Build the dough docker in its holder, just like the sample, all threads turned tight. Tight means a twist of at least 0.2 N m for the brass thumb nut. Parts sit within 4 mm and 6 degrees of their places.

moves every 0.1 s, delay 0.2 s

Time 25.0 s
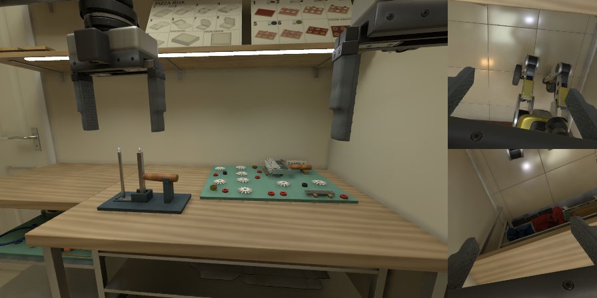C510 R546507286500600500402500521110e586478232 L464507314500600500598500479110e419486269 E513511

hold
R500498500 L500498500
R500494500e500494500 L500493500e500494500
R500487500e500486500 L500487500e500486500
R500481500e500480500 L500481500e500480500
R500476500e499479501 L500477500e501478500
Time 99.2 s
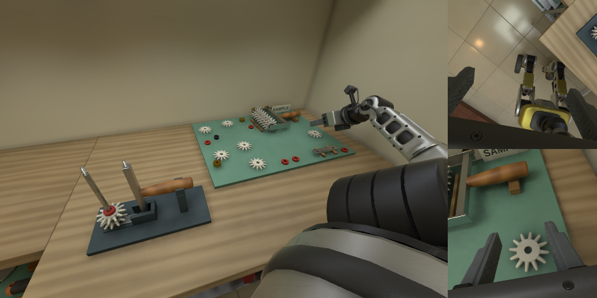C536 R598585407475561575595500532053e605557294 L405494239500600500569500572110e419473176 E454537

R500520500
R500518500
R500513499
R500507499
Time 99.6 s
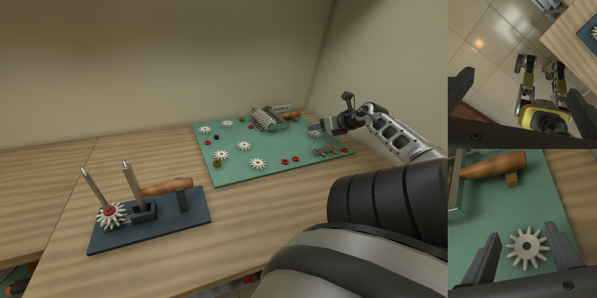C536 R597591407476561575595500531053e604559294 L405494239500600500569500572110e419473176 E454537

R500504500
hold
hold
R500499500500500500473
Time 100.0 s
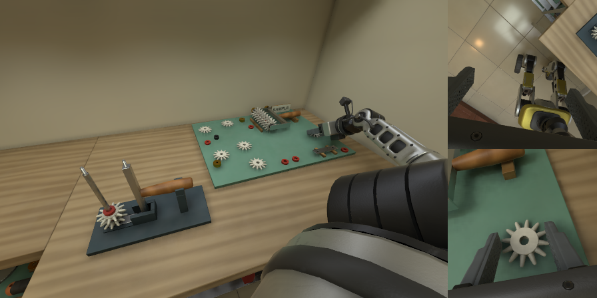C536 R597595407476561575595500531053e604560294 L405494239500600500569500572110e419473176 E454537

hold
R500500500
hold
hold
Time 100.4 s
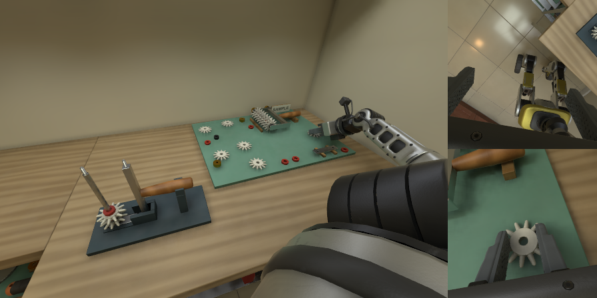C536 R597595407476561575595500531032e604560294 L405494239500600500569500572110e419473176 E454537

R500501500500500500493
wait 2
R500494500e500500500
R497487498e502498499
R486477494e505495494
R473472489500499500500e507493490
R460474483500498500500e507495487
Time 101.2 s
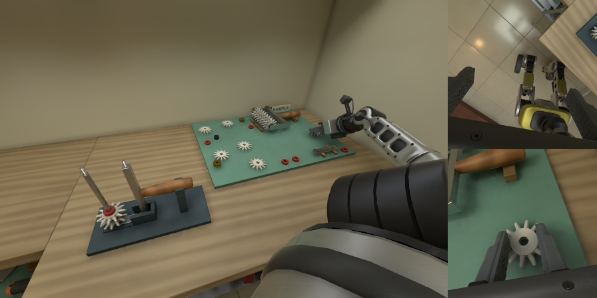C536 R597593407476561575595500531032e604560293 L405494239500600500569500572110e419473176 E454537

R451480479499498500500e506496487
R446482477500498500500e505496490
R443481476500497501500e503498494
R442481474500497501500e501499499
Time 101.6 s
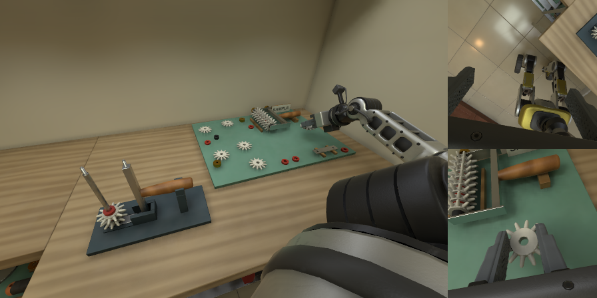C536 R582582400475562574595500532032e607558288 L405494239500600500569500572110e419473176 E454537

R442481474e499498505
R442481474499497500500e498496510
R443481474e496493517
R443482473500497500500e495492521
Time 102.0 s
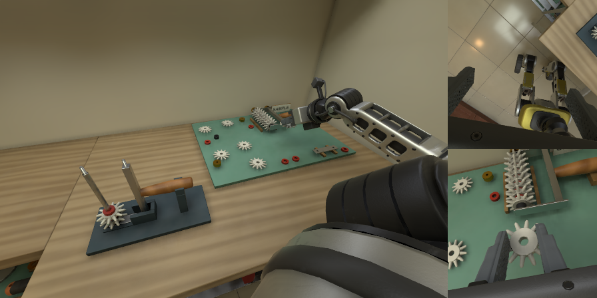C536 R557574389472561574594500535032e608556287 L405494239500600500569500572110e419473176 E454537

R443482472500497500500e493489526
R443482472500497501500e489484532
R443482472500497501500e484478538
R444483471499497500500e481472542
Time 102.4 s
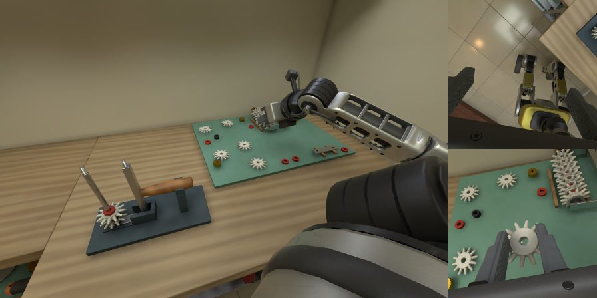C536 R533566377469562573592500539032e605553296 L405494239500600500569500572110e419473176 E454537

R444483470500497500500e473465545
R444484469500497500500
R445483469500496500500
R445484468499496500500
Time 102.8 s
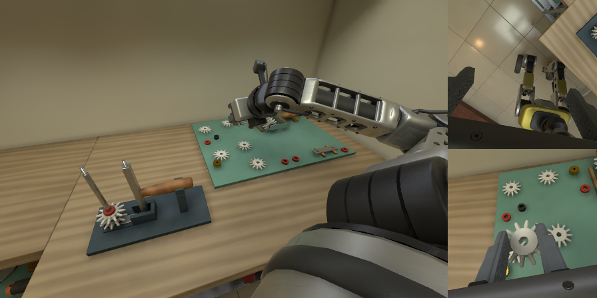C536 R509559365466561571590500543032e597541314 L405494239500600500569500572110e419473176 E454537

R445485467499496500500
R446486465500497500500
R447486464500497501500e434454515
R447487462500497501500e432457507
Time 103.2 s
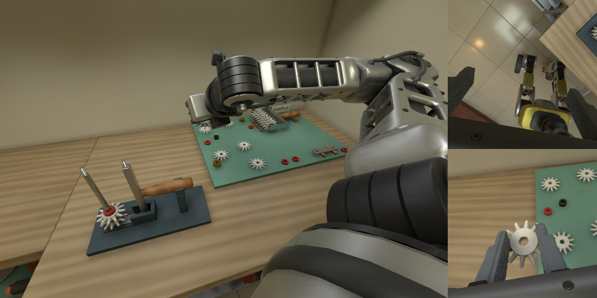C536 R486552351463562569588500547032e577521330 L405494239500600500569500572110e419473176 E454537

R449487460e430463500
R451490457e429470493
R454492454500498500500e432475486
R458496450e435481481
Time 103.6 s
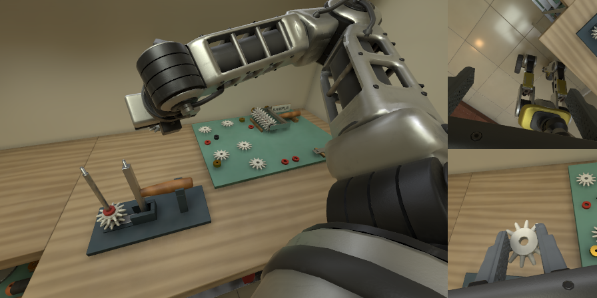C536 R464547335461561568587500550032e547503334 L405494239500600500569500572110e419473176 E454537

R465499447e439485476
R476504449500498500500e449490476
R488508454e461494478
R497509467
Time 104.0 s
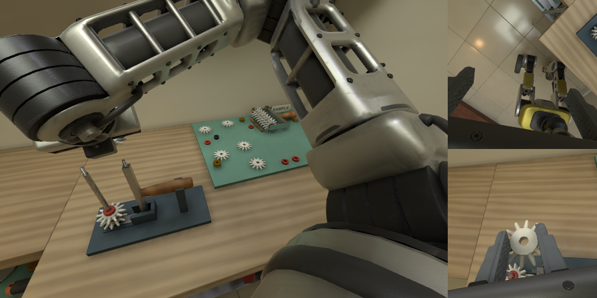C536 R446544314460561568586500551032e519494326 L405494239500600500569500572110e419473176 E454537

R501507480
R501503491
hold
hold
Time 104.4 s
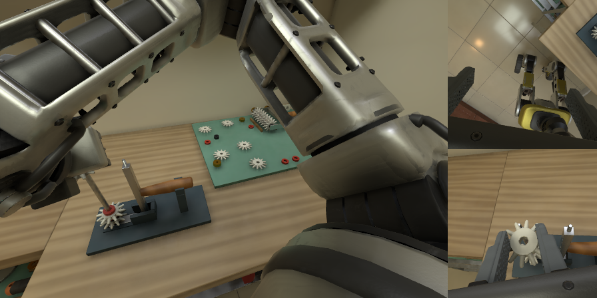C536 R444547299458561567585500552032e507492318 L405494239500600500569500572110e419473177 E454537

hold
R496500506
R491501512500499500500
R488502516
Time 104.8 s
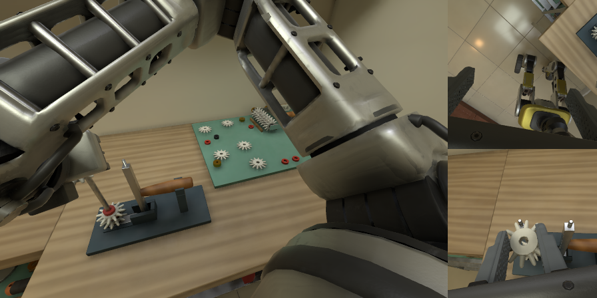C536 R443547299458561567585500553032e506492318 L405494239500600500569500572110e419473176 E454537

R488502516
R492502512
R495502507
R498506503
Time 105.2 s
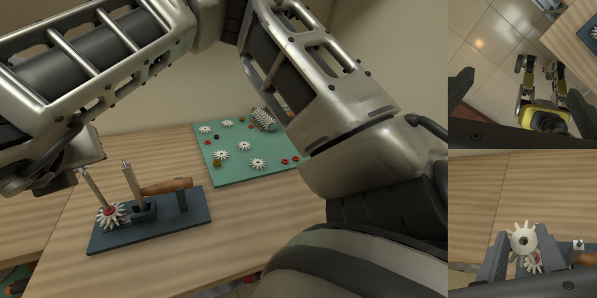C536 R439548305458561567585500553032e507494320 L405494239500600500569500572110e419473176 E454537

R499510501
R500513500
R500515500
R500519500
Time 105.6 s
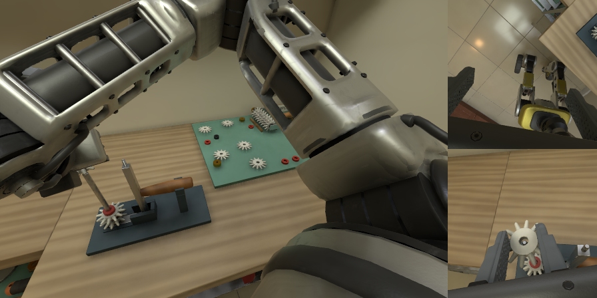C536 R438551306458561567585500553032e507496321 L405494239500600500569500572110e419473176 E454537

R500523500e491508500
R500528500e490510500
R500532499e488515500
R500536499e487519501
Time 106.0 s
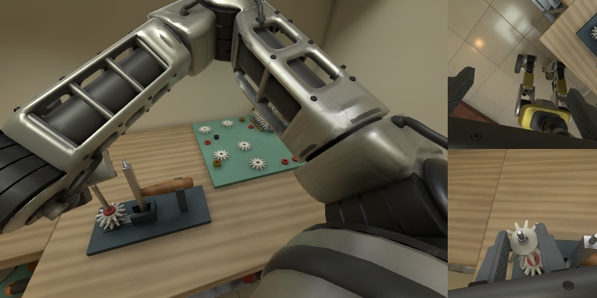C536 R438560306458561567585500553032e504500322 L405494239500600500569500572110e419473176 E454537

R500535500e487519500
R500531500
R500526500
R500518500
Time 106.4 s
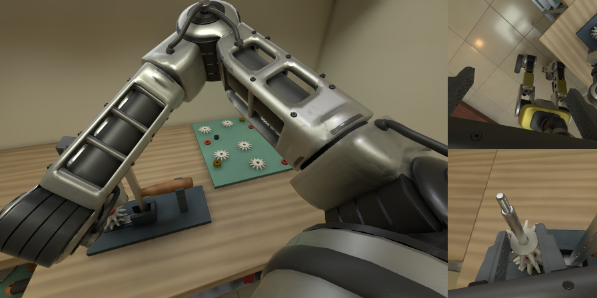C536 R438575306458561567585500553032e499507322 L405494239500600500569500572110e419473176 E454537

R500511500
R500505500
hold
hold
